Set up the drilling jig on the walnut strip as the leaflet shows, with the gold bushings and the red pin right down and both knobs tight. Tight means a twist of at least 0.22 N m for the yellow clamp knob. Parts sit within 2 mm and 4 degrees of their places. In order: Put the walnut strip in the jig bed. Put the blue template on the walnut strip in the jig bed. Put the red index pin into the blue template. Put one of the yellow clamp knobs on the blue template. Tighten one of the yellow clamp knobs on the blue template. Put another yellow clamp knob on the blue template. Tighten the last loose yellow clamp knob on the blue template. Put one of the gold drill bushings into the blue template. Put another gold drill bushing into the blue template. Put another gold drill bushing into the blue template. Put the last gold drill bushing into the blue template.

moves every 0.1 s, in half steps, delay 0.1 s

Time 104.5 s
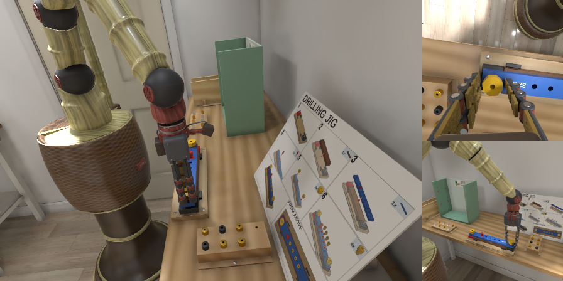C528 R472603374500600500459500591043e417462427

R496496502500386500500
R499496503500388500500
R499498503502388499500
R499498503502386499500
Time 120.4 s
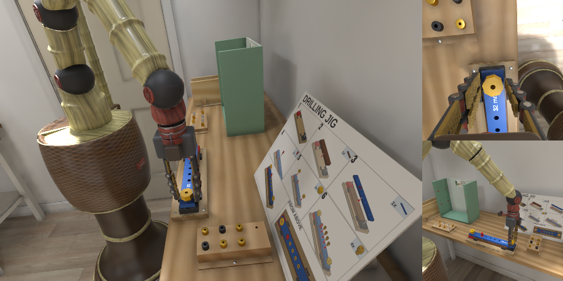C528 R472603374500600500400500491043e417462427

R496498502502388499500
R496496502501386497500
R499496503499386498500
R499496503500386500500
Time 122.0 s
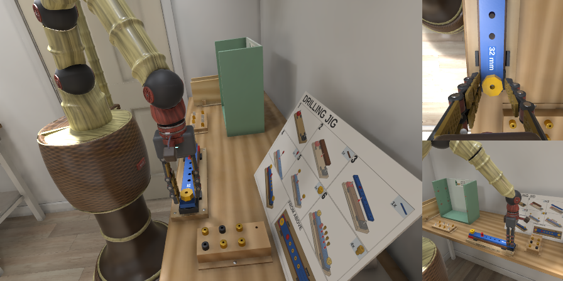C528 R472603374500600500599500514043e417462427

hold
R498496501500502500480
hold
hold
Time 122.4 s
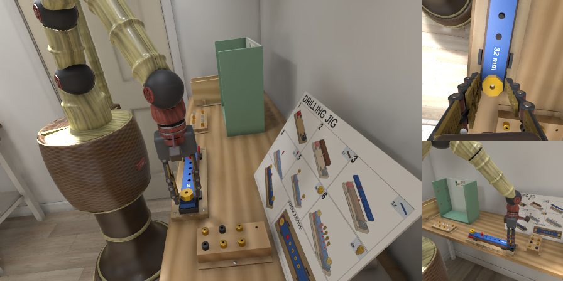C528 R472604374500600500598500521043e417462427

hold
hold
hold
hold
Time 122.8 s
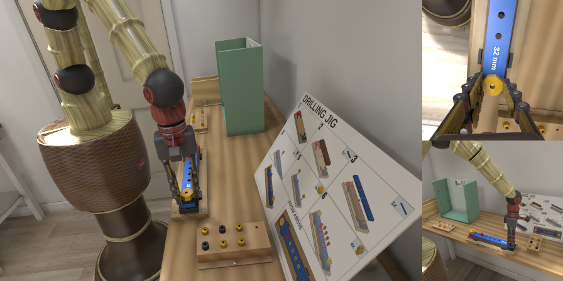C528 R472604374500600500598500520033e417462427

hold
R499496503500504500500
R499496503500528500500
R499496503500558500500
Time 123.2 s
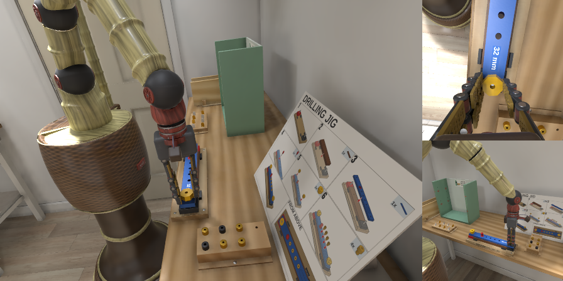C528 R472604374500600500598500519033e417462427

R499496503498588501500
R499496503498606501500
R499496503498612501500
R499496503498614501500
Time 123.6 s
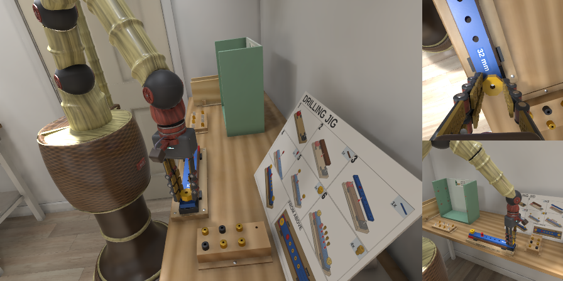C528 R472604374500600500593500463033e417462427

R499496503499614503500
R501496502499614503500
R501496502499614503500
R501496502498614501500
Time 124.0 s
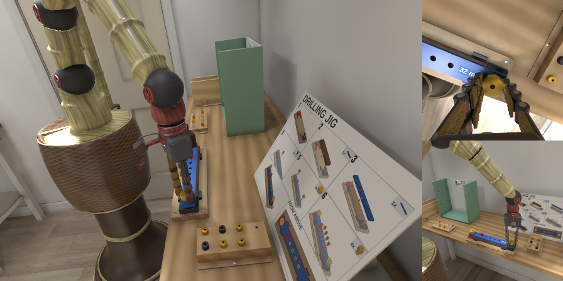C528 R472604374500600500536500407033e417462427

R501496502498614501500
R501496502498616501500
R501496502498616501500
R501496502498614501500
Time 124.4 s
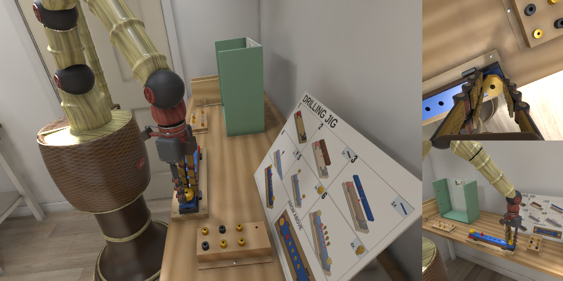C528 R472604374500600501447500415033e417462427

R500496500496614502500
R500496500496614502500
R500496500497616504500
R500496500499616503500
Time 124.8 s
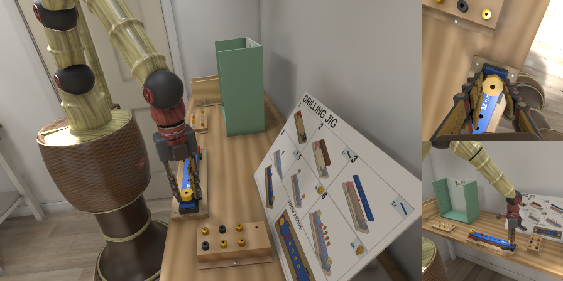C528 R472604374500600501404501472033e417462427

R500496500499614503500
R498496501499614503500
R498496501499614503500
R498496501499616503500
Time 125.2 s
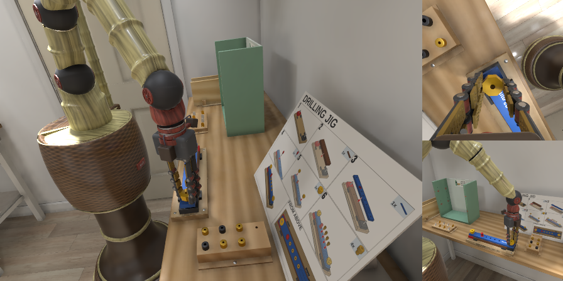C528 R472604374501600501414500551033e417462427

R498496501499616503500
R498496501499614503500
R498496501499614503500
R498496501499612503500
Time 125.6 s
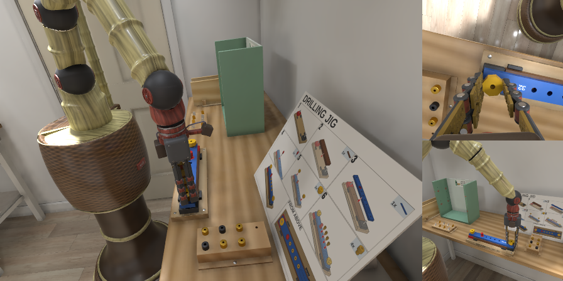C528 R472604374501600500480500598033e417462427

R498496501499600503500
R499496503499580503510
R499496503499546503500
hold
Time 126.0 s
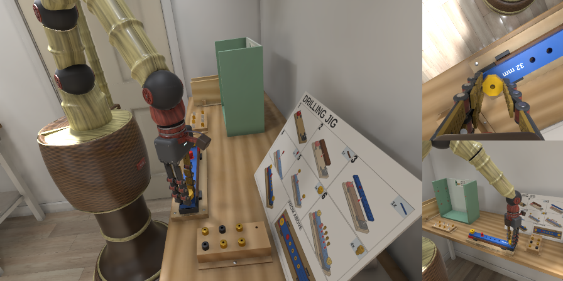C528 R472604374501600500548499588032e417462427

hold
R497496504500500500500
hold
hold
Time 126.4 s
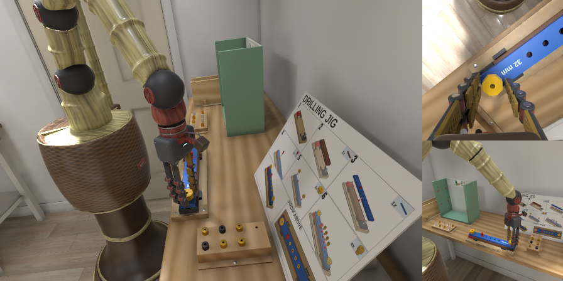C528 R472604374500600500554500584043e417462427

hold
R499498503500474500500
R499498503500444500500
R499496503500418500500
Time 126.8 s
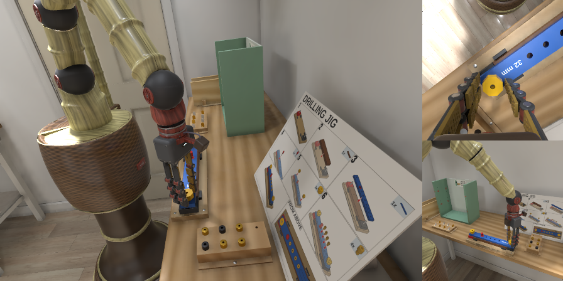C528 R472604374500600500549500587043e417462427

R497496504501404497500
R497496504501398497500
R496496502500396500500
R498496501500396500500
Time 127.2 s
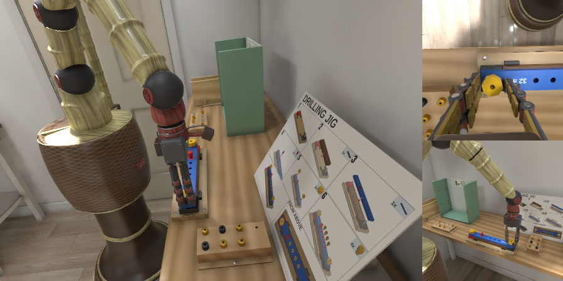C528 R472604374501600501486500599043e417462427

R501496502502396499500
R499496503502396499500
R499496503500396500500
R497498504499396498500
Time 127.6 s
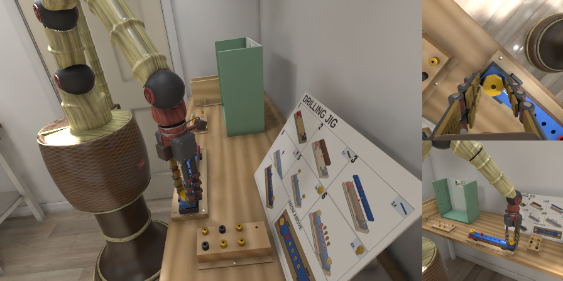C528 R472604374500600501421499562043e417462427

R497498504501396497500
R496496502502396499500
R498496501500396500500
R501496502500396500500
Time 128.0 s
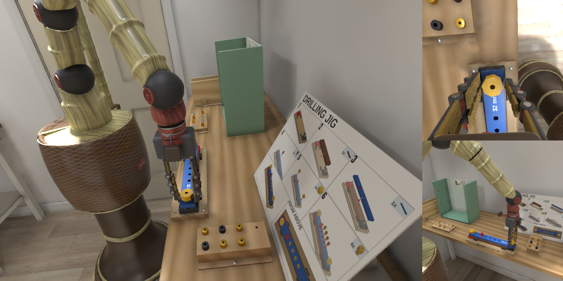C528 R472604374500600500400500491043e417462427

R499496503502398499500
R499496503502410499500
R496496502500430500500
R499496503500460500500
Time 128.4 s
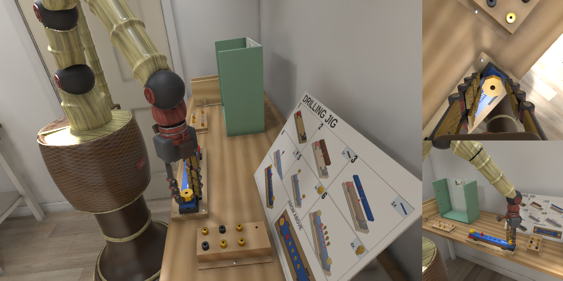C528 R472604374500600501431500427043e417462427

R499496503
R499498503500498500500
R497498504499500498480
hold
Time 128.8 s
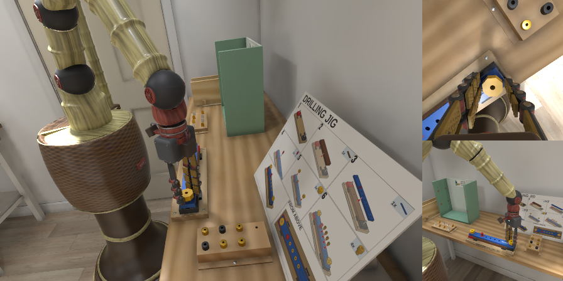C528 R472604374499600500445500416043e417462427

hold
hold
R500496500
hold
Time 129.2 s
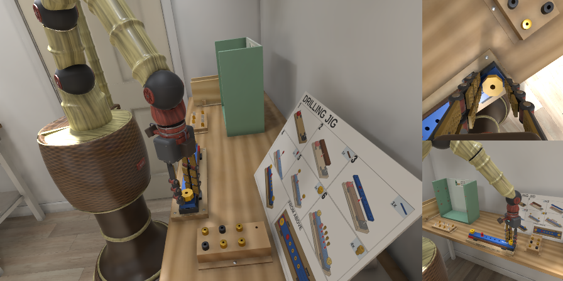C528 R472604374500600500445500416040e417462427

hold
hold
hold
hold
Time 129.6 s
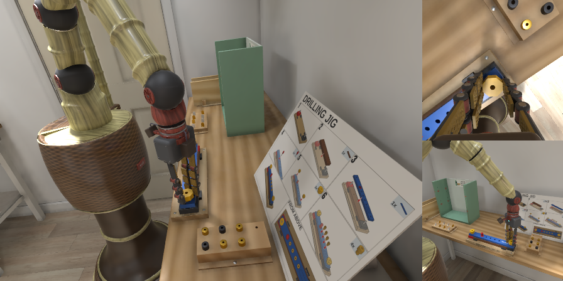C528 R472604374500600500445500416033e417462427

R499496503500504500500
R499496503498526501500
R499496503498554501500
R499496503498580501500
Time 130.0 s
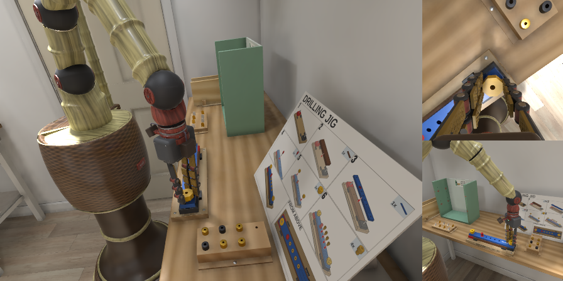C528 R472604374500600500436500423033e417462427

R499496503499594503500
R499496503499600503500
R499496503499602503500
R499496503499602503500
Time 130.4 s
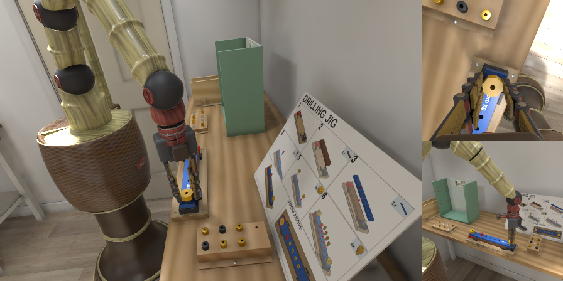C528 R472604374501600501404501471033e417462427

R499496503499604503500
R499496503499604503500
R499496503500602504500
R499496503502602504500
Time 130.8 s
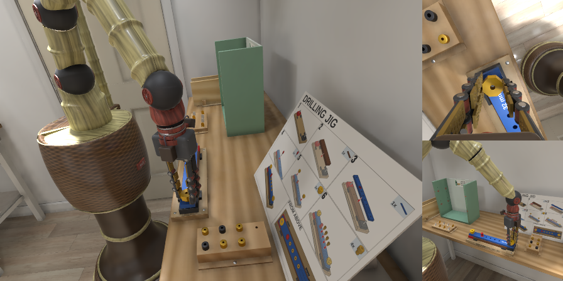C528 R472604374501600500410501543033e417462427

R499496503501600502500
R499496503501590502500
R499496503501574502500
R499496503501562502500
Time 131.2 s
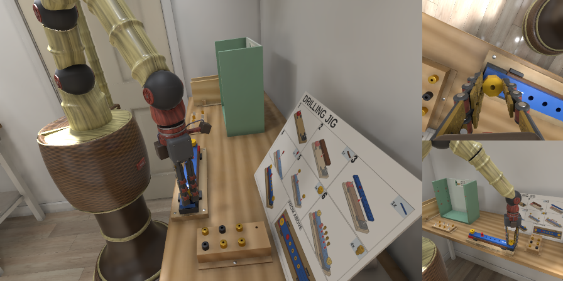C528 R472604374500600500458500591033e417462427

R499496503500554500500
R499496503500550500500
R499496503500550500500
R499496503500550500500
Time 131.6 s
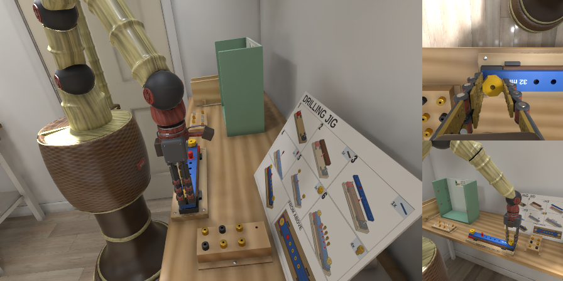C528 R472604374500600500497500600032e417462427

R499496503500550500500
R499496503500550500500
R499496503500548500500
R496496502500534500500
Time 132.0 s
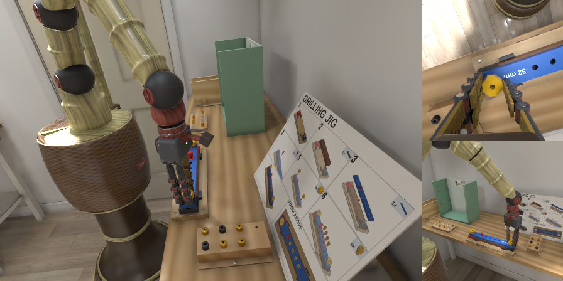C528 R472604374500600500530500595034e417462427

hold
R498494501
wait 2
R498494501498500501511
hold
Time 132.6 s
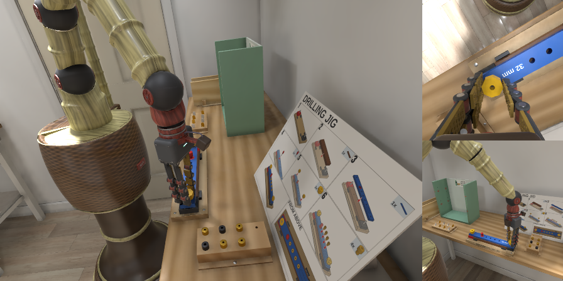C528 R472604374501600501544499590033e417462427

hold
hold
hold
hold
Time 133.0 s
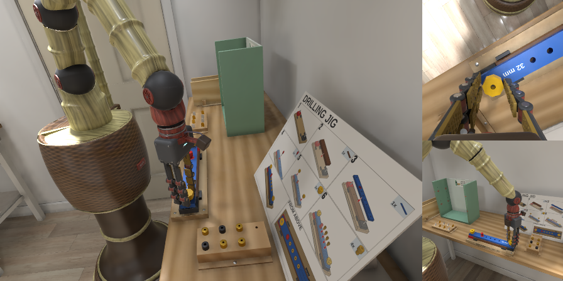C528 R472604374500600500544500590044e417462427

hold
hold
R499480503
R500460500500498500482
R502440495500484500500
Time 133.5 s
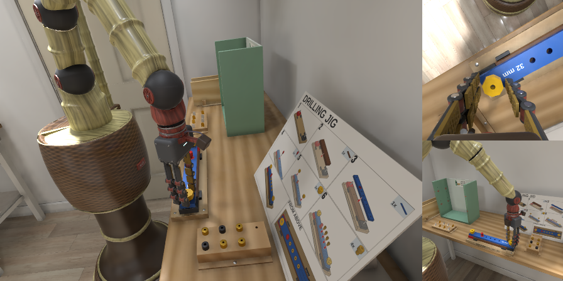C528 R472603374500600500544500590044e417461427

R505436488502464499500
R511456477502440499500
R514484466500422500500
R514502462500412500500
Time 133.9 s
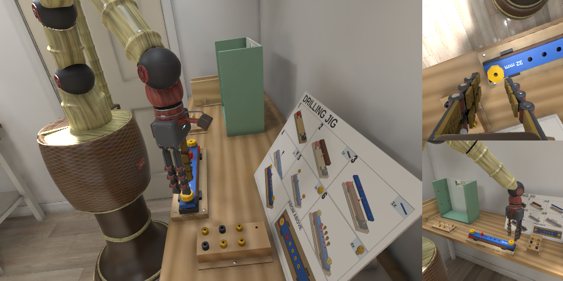C528 R474592371501600500520500598040e414458429

R517504462500410500500
R515500463501410497500
R514500466501410497500
R514500464499410498500
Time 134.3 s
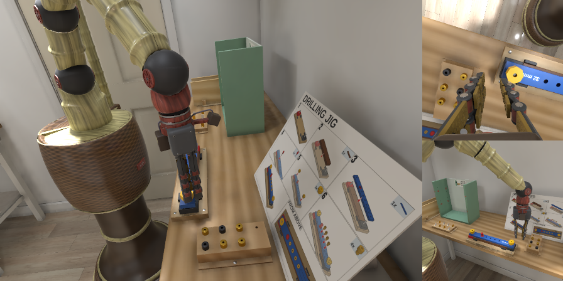C528 R478593363500600501457499590026e417462423

R515502463500410500500
R517502462500410500500
R516504465499412498500
R514516469499420498500
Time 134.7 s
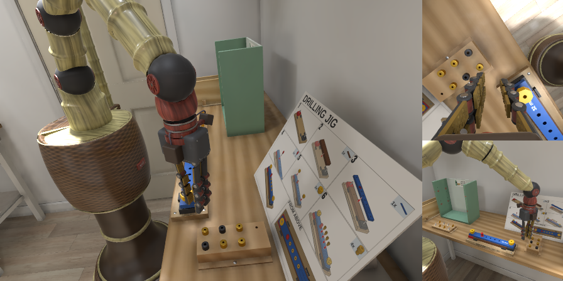C528 R481594354499600501411499545026e421467418

R511530472499432498500
R505538484499456498500
R502536495499480498500
R499520503
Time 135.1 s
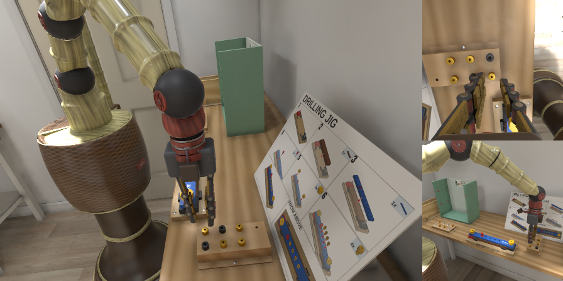C528 R484600348500600501400500499026e424473413

hold
hold
hold
R499508503
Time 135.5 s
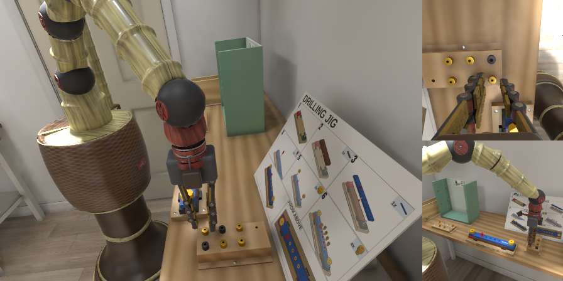C528 R484603348500600500400500496026e425475413

R499520503
R499526503
R499522503
R499510503
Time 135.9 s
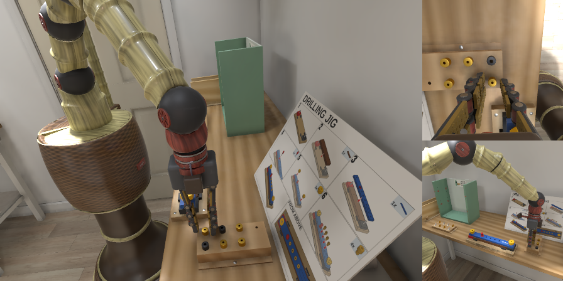C528 R484608348500600501400500497026e426477411

hold
hold
R497496504
hold
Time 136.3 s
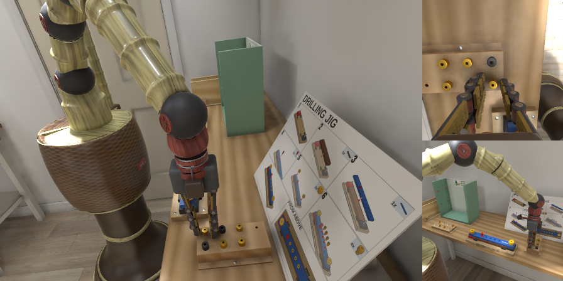C528 R484609348500600500400500497026e426478411

hold
R499496503500502500482
hold
hold
hold
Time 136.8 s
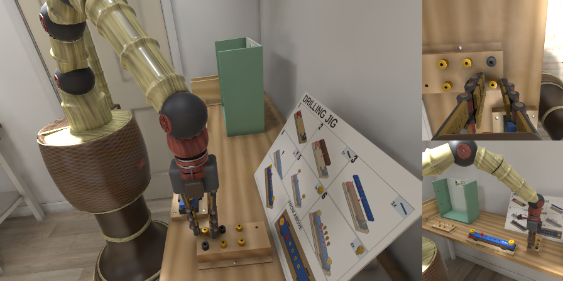C528 R484609348500600500400500497026e426478411

hold
hold
hold
hold
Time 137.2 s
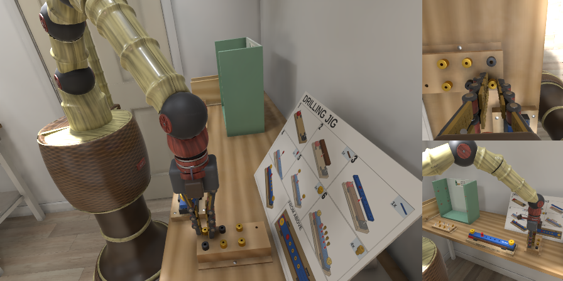C528 R484609348500600500400500497015e426478411

hold
hold
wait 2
R498480501
R499462503
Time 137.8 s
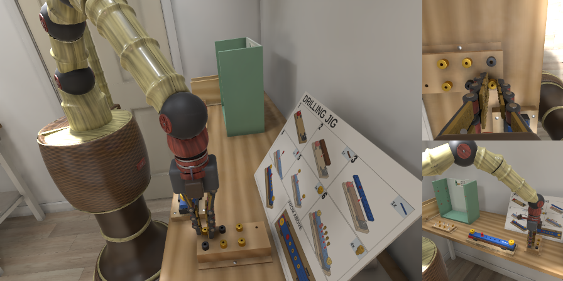C528 R484609348500600501400500497014e426478411

R497444508
R495438518
R492442533e494462523
R490450552
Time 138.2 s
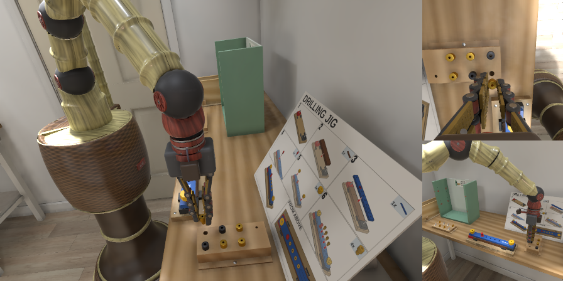C528 R484598350500600500400500497014e423472414

R485466579
R479484602501498502500
R478490614
R477492616
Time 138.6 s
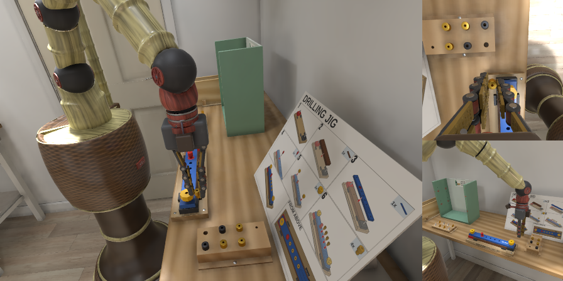C528 R480593368500600500400500497014e419461424

R477494616
R476496614
R478496614
R478496614
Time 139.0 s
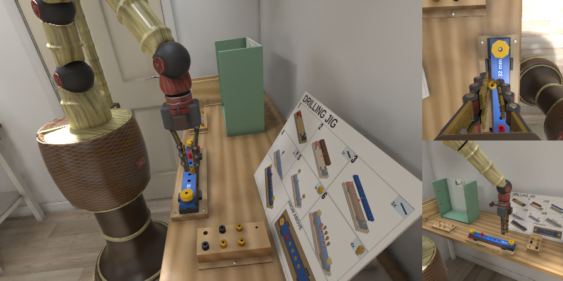C528 R475592392500600500400500497014e414453438

R479496611
R481500601
R485516577
R489534550
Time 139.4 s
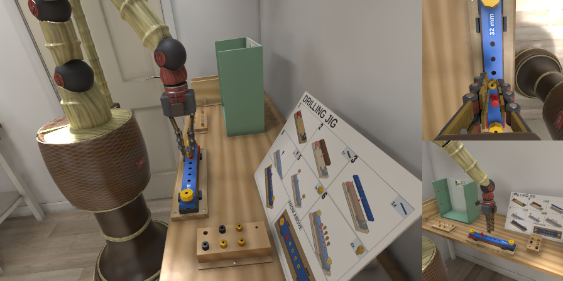C528 R471593414500600499400500497014e409448450

R495542525
R497536508
R498520501
R497504499
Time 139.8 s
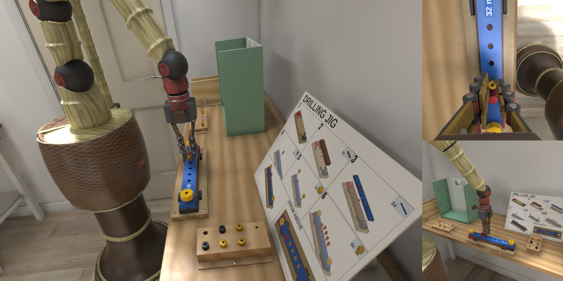C528 R471601419499600501400499497014e412450450

hold
hold
hold
hold
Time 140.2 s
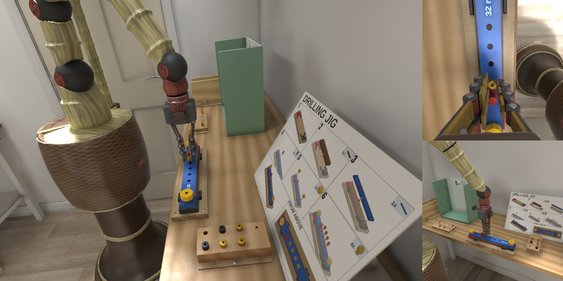C528 R470601418500600501400500497014e413450450

R499498498
hold
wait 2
R498498501
R498500501497500499500
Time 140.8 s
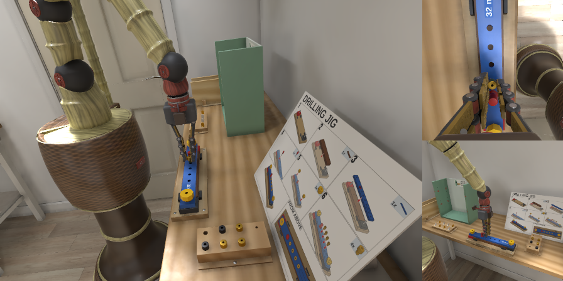C528 R471601418500600501400500497014e413451450

R498504501
R498506501
R498506501
R498508501
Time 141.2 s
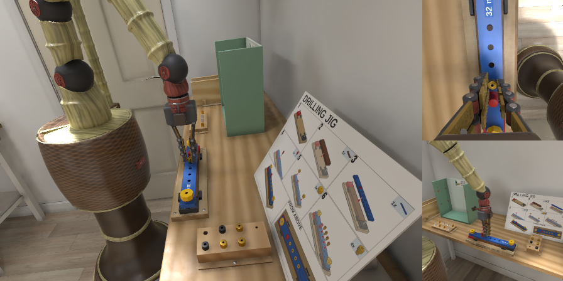C528 R471602418500600499400500497014e413451450

hold
hold
R498502501
R498494501
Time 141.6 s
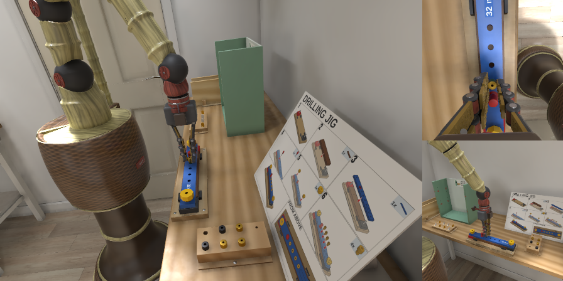C528 R471603418500600499400500497014e414451450

R498492501
R497490499
R496492500
hold
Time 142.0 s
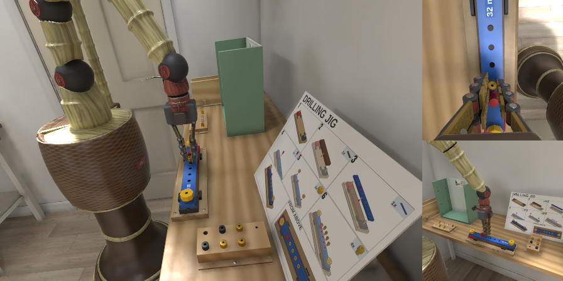C528 R471602418500600499400500497014e413451450

hold
hold
R499498503497500504500
R499496503495500507500
R499498503
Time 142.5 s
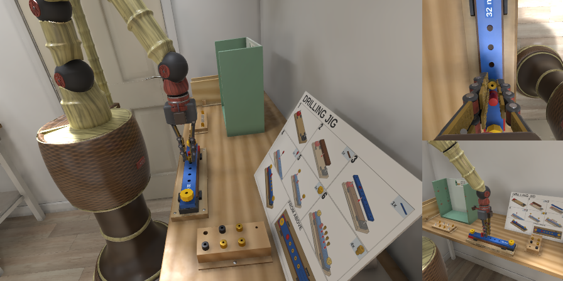C528 R471602418499600499400499497014e413451450

hold
R497502499
R497502499500500500500
R497504499
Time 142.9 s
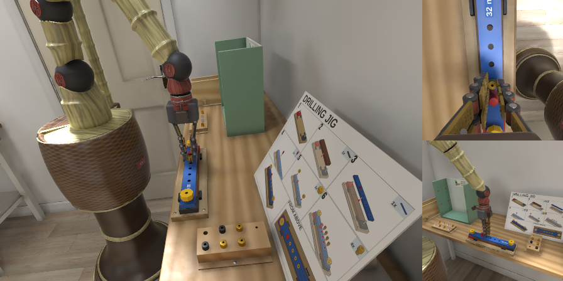C528 R471602419497600497400497497014e415451451

R498504501
hold
hold
R498498501
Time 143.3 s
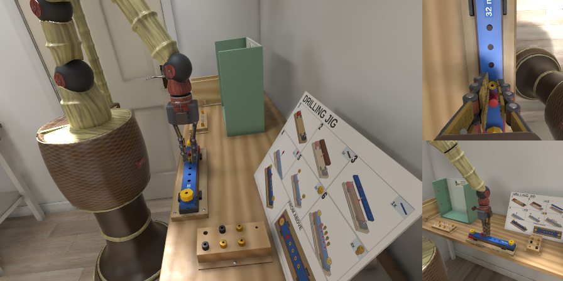C528 R471603419497600497400496497014e415451451

R498494501
R498492501
R496490500
hold
